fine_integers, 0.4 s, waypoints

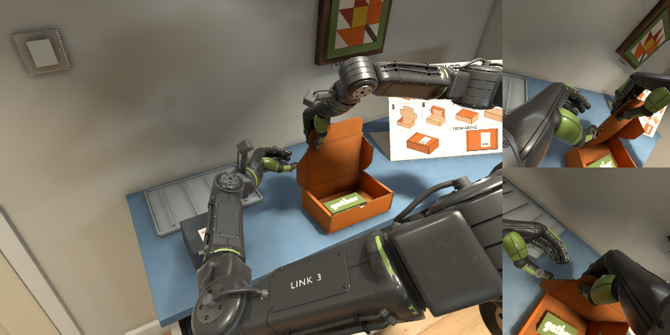R 522 82 183, -5 0 -100, 100 5 -5, 0, tips 15 40 124, 21 52 125, 3 52 124, -13 50 122, -28 50 109. L 533 147 149, -12 -96 -25, -99 13 -1, 32, tips 15 -25 123, 21 -72 125, 4 -73 125, -12 -73 122, -28 -76 110. Base. Camera -57 514 620, 75 -33 -58, -42 -91 -4
52211,8240,18288,-21381,-22478,591,0,1539,4001,12394,2106,5191,12531,325,5167,12385,-1313,5024,12209,-2800,5025,10938,53288,14727,14900,12847,-14697,10044,3246,1535,-2504,12350,2064,-7236,12515,426,-7263,12485,-1244,-7333,12158,-2763,-7561,10950,0,0,0

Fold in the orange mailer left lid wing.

52324,8218,18377,-21449,-22423,564,0,1976,7395,10551,1965,3269,11556,420,4489,12034,-1168,4380,11909,-2687,4805,10830,50959,11663,14832,12813,-14708,10024,3985,1535,-1745,12456,2063,-7254,12518,427,-7269,12481,-1248,-7351,12157,-2755,-7546,10950,-1,2,0
